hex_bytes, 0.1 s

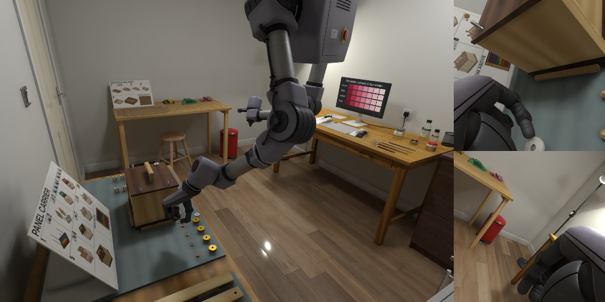R 156 438 1478, 5 95 32, 7 -32 94, 12, tips 15 34 124, 22 60 125, 5 61 126, -11 40 66, -27 38 60. L -155 563 687, 1 96 -27, 95 -10 -31, 8, tips 15 -29 109, 22 -60 109, 5 -44 65, -12 -42 57, -27 -38 53. Base. Camera 669, 1 39 92, 100 -2 0

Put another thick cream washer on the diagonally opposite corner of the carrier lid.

800800800800800800DF980080080080080080080080080080080080080080080081071D74381D8557F8FFF800800800800800800800800800800800800800800800800800800
